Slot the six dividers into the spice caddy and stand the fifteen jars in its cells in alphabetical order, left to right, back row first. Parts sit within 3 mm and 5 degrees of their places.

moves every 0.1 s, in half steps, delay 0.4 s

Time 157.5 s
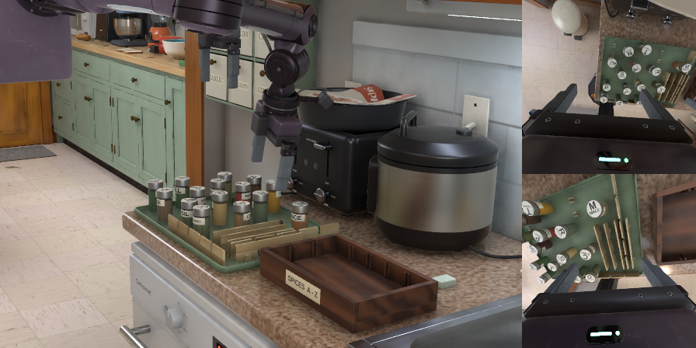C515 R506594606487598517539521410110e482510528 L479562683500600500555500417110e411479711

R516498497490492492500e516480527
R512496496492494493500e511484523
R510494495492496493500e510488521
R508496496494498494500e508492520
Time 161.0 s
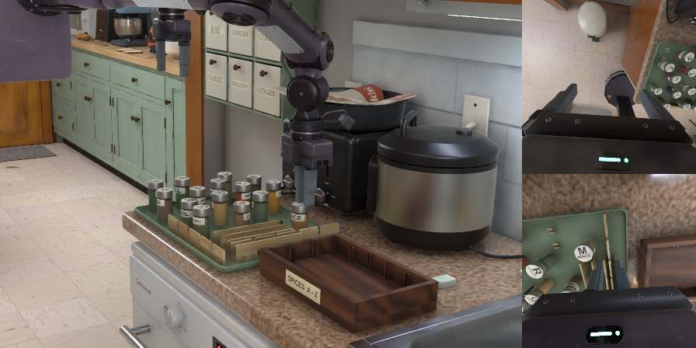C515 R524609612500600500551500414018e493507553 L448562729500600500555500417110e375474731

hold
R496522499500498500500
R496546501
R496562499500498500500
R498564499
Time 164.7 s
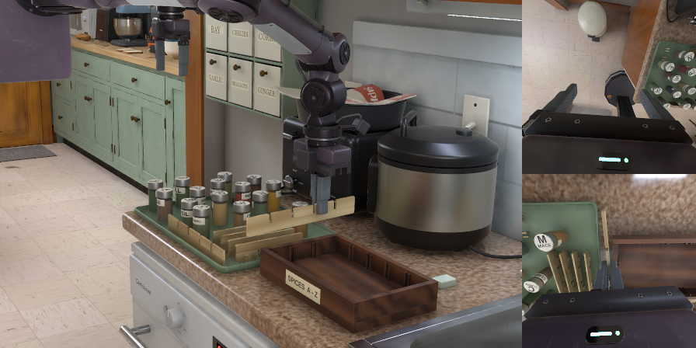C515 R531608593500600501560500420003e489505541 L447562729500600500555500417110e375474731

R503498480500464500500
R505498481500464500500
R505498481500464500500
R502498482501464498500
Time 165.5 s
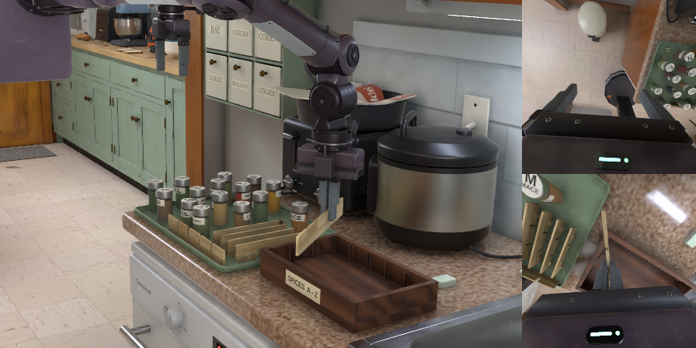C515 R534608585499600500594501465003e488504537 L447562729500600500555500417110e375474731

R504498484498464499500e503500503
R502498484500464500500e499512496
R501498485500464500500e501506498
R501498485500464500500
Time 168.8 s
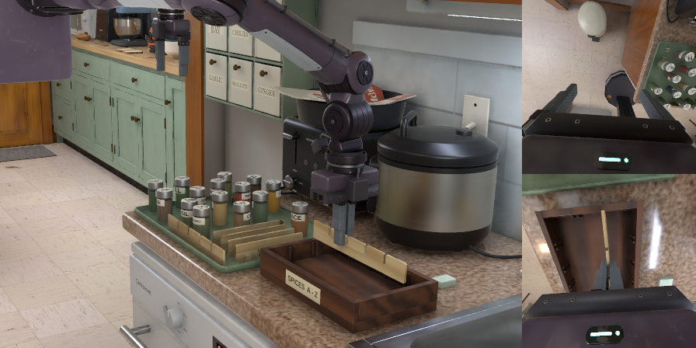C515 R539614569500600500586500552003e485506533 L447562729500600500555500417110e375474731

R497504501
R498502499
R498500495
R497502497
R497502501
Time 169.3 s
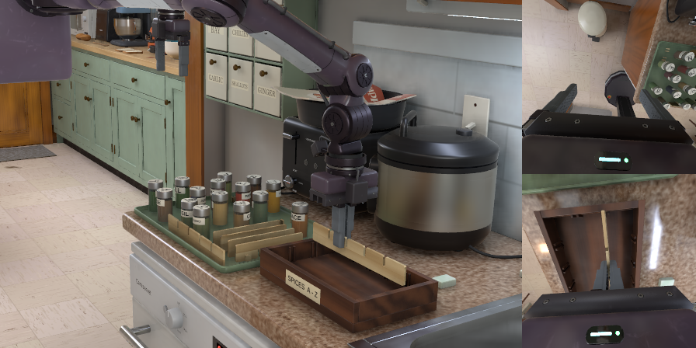C515 R538615569500600500586500552003e485506533 L447562729500600500555500417110e375474731

R497502501
R501500503
R501500503
R501500503
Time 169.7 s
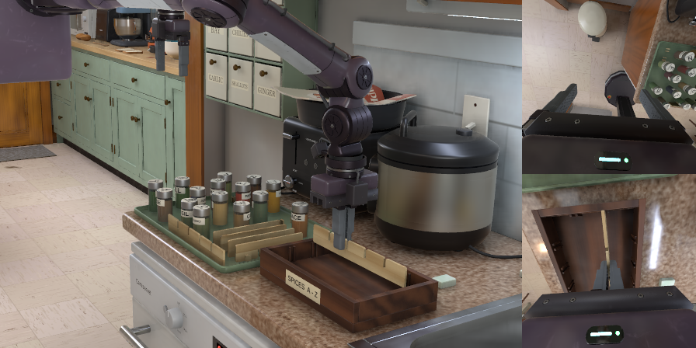C515 R538616569500600500586500552003e486506533 L447562729500600500555500417110e375474731

hold
R496500501
hold
R494500498
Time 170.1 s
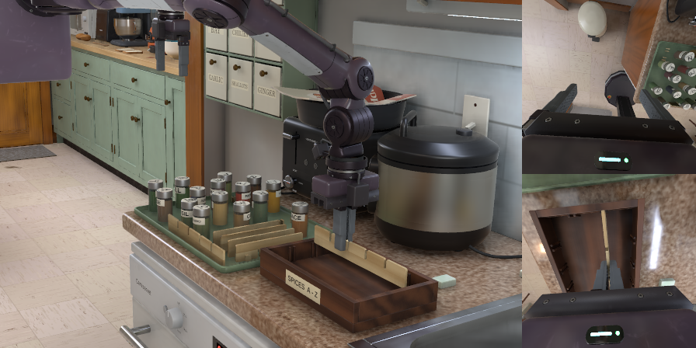C515 R539616569500600499586500551003e486507534 L447562729500600500555500417110e375474731

hold
R496498501
hold
hold
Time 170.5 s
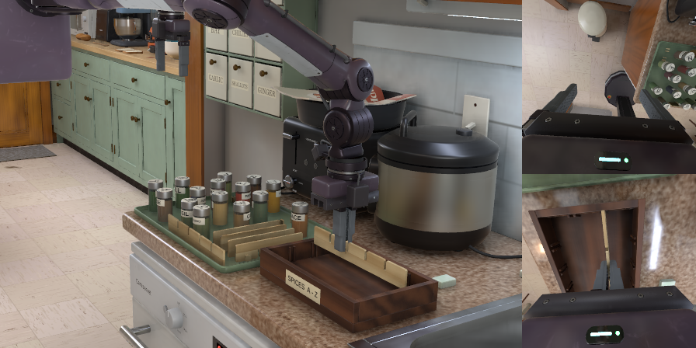C515 R539617569500600500586500552003e486507534 L447562729500600500555500417110e375474731

hold
R496508499
R496520499
R496524501
R496520501
R496516499
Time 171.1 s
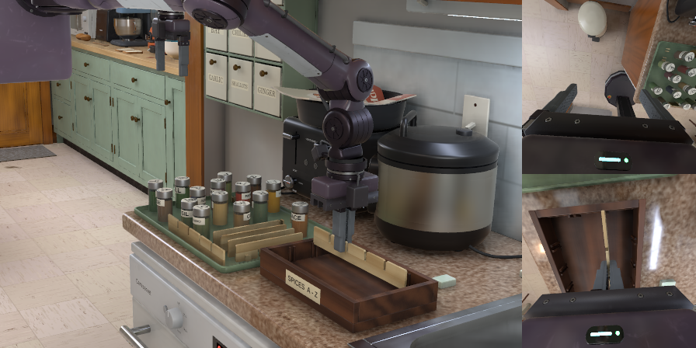C515 R539617569500600500586500552003e486507534 L447562729500600500555500417110e375474731

R496510499
R496504501
hold
hold
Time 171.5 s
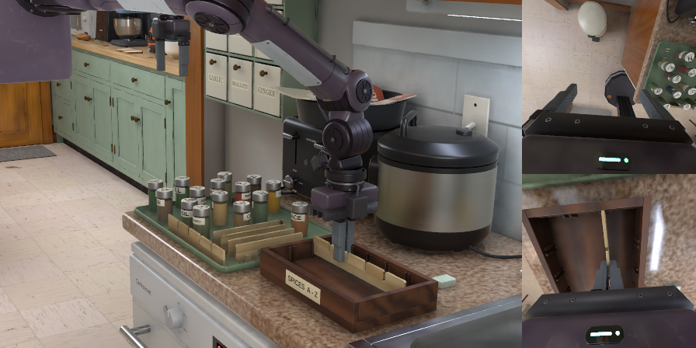C515 R539622569500600500586500552003e487509535 L447562729500600500555500417110e375474731

R496498501500500500513
hold
hold
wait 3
R497486501
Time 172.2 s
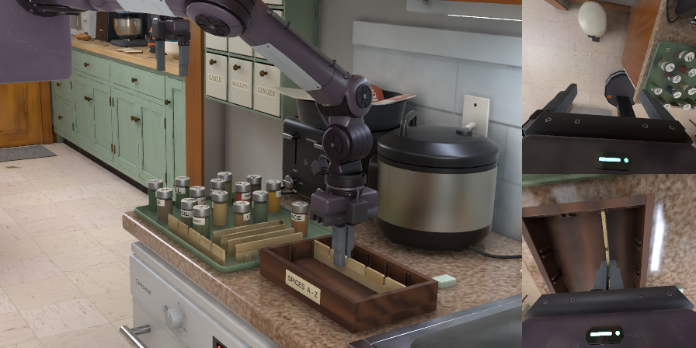C515 R539624569500600500586500552003e487510536 L447562729500600500555500417110e375474731

R497464501
R492440504
R479422511
R452432525500500500503e484474473
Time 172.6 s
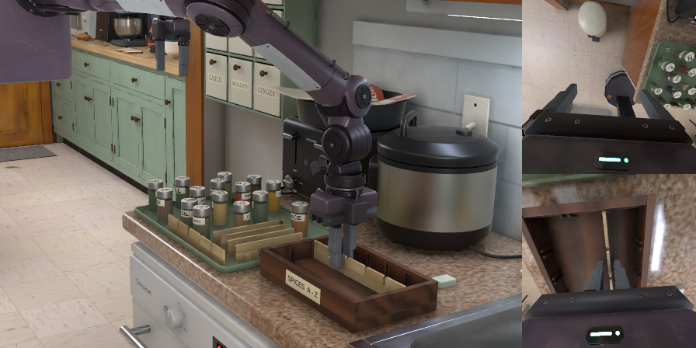C515 R538624569500600500586500552016e487509536 L447562729500600500555500417110e375474731

R424466538
R408492549
R404500552
R406498553
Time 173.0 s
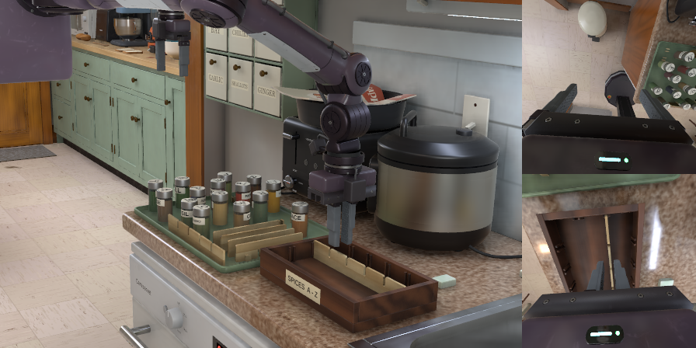C515 R537612570500600500586500552016e484506531 L447562729500600500555500417110e375474731

R404498552499502502500
R402498552
R404498552502502501500e518498521
R406498553
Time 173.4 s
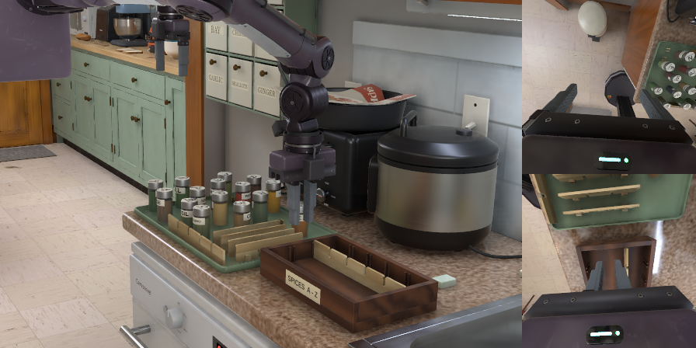C515 R516608581500600500586500552019e480504525 L447562729500600500555500417110e375473731

R405498551
R411500546
R421500541500502500500
R435502534
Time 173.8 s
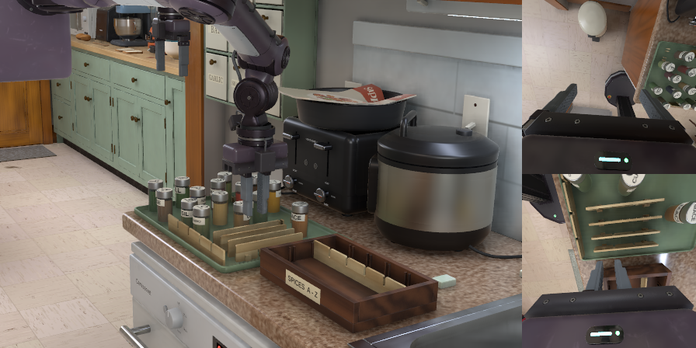C515 R495608593500600500586500550019e483505529 L447562729500600500555500417110e375474731

R450506526e521504546
R466506517
hold
R496500499
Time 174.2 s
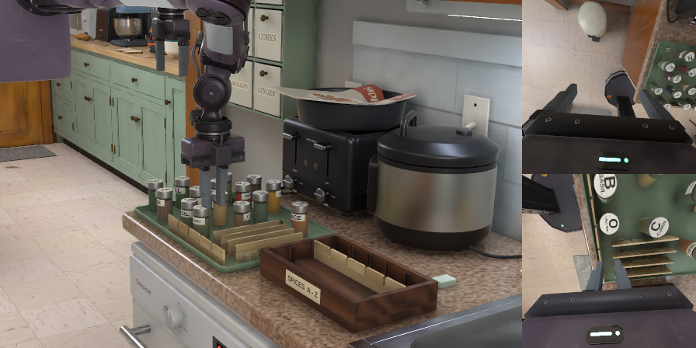C515 R479608602500600500587500550019e487506536 L447562729500600500555500417110e375474731

R499500497
hold
hold
hold
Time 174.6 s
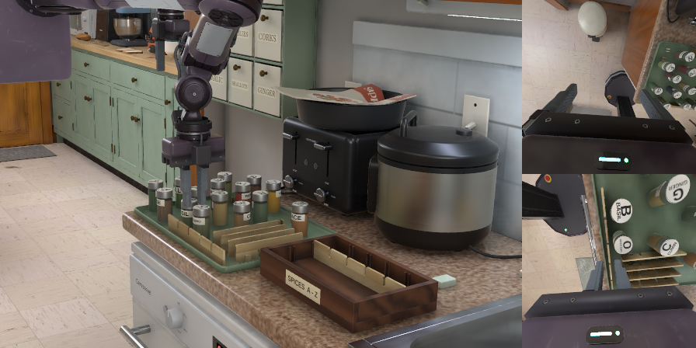C515 R471609606500600500587500550019e490507543 L447562729500600500555500417110e375474731

R500500500
hold
R499500497
hold
hold
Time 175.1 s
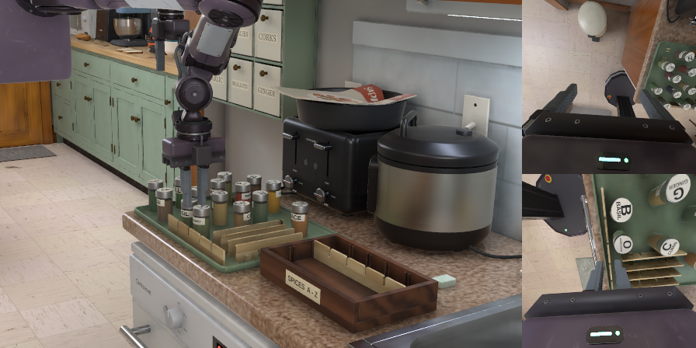C515 R471609606500600500587500550019e490507543 L447562729500600500555500417110e375474731

R496522499
R494546498500498500500
R496560499
R498564499
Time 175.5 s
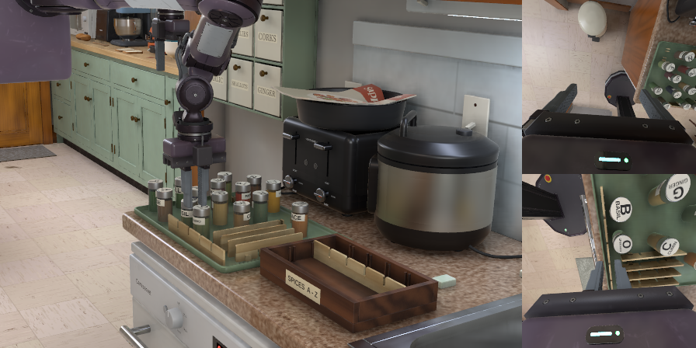C515 R472609606500600500587500550019e490507543 L447562729500600500555500417110e375474731

R498552499
R499534497e503512516
R499516497
hold
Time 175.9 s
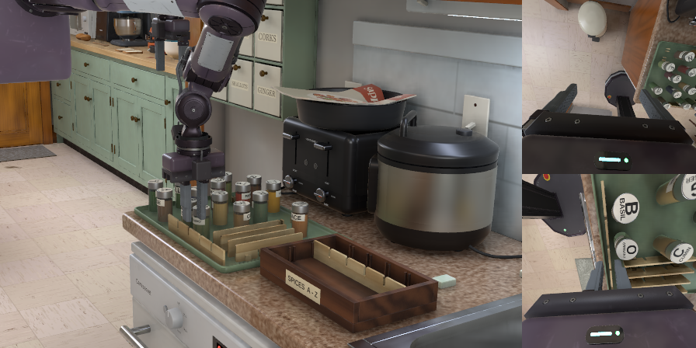C515 R471618606500600500586500550019e491511545 L447562729500600500555500417110e375474731

hold
R498498499500500500481
hold
hold
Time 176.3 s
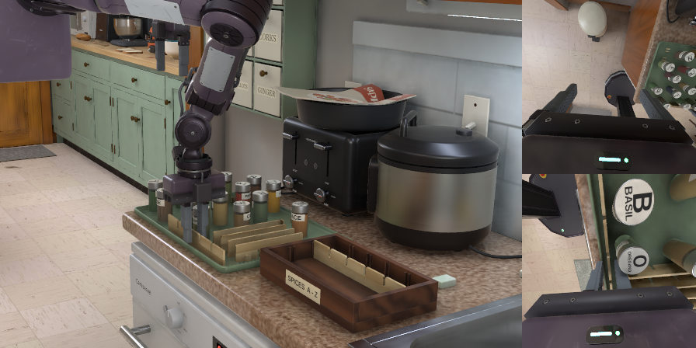C515 R471627606500600500586500550019e491515548 L447562729500600500555500417110e375474731

hold
hold
hold
hold
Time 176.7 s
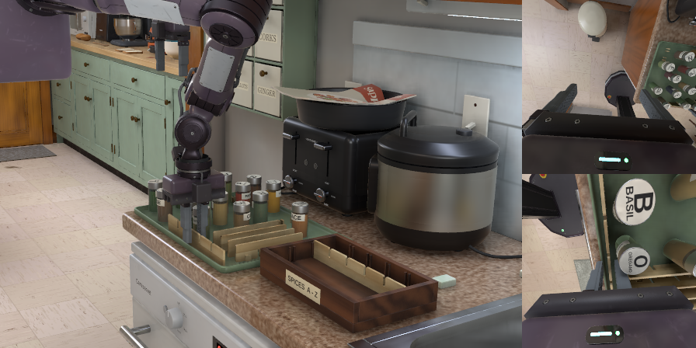C515 R471627606500600500586500550008e491515548 L447562729500600500555500417110e375474731

hold
R498478499
R498452499
R498428499
R501416496
R523430477
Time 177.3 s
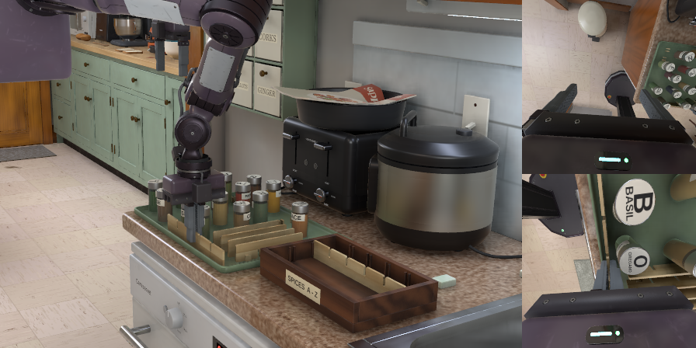C515 R471627606500600500586500550003e491515548 L447562729500600500555500417110e375474731

R548454456
R566478441e466480435
R575494436
R578500433
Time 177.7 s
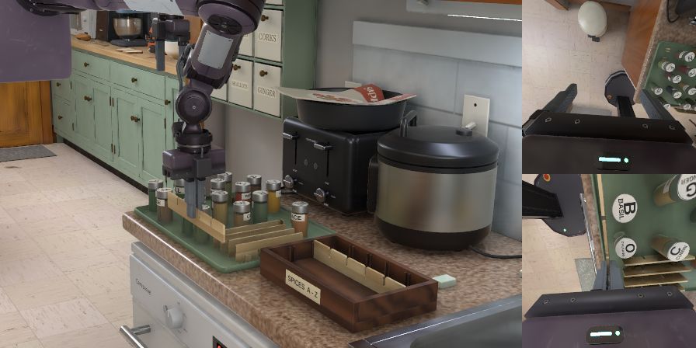C515 R472611605500600500586500551003e489507539 L447562729500600500555500417110e375474731

R578500433
R577498434
R575498434498498499500
R575498434
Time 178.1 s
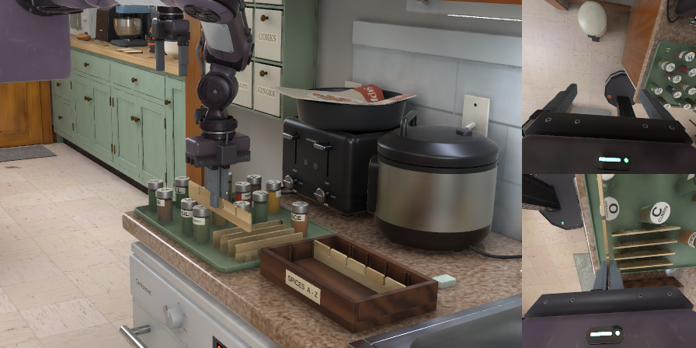C515 R485606594500600500586500550003e482505528 L447562729500600500555500417110e375474731

R575500434
R575500434
R575498436501498498500
R565500443
